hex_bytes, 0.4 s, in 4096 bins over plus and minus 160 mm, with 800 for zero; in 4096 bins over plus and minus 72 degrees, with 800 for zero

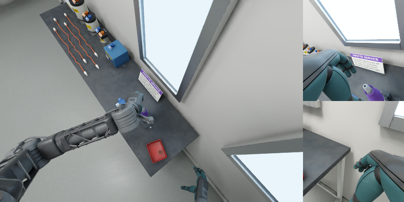R 198 866 -93, -32 91 27, 65 0 76, 96, tips 15 -12 123, 21 106 124, 4 106 125, -13 107 122. L -55 666 230, 6 100 1, -2 2 -100, 60, tips 15 -9 124, 24 -85 125, 7 -84 125, -10 -40 66. Base. Camera 934, 0 93 36, 100 0 0

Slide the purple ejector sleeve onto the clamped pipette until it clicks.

8008008008008008000008008008008008008008008008008008008004028308128079AD7FC600800800800800800800800800800800800800800800800
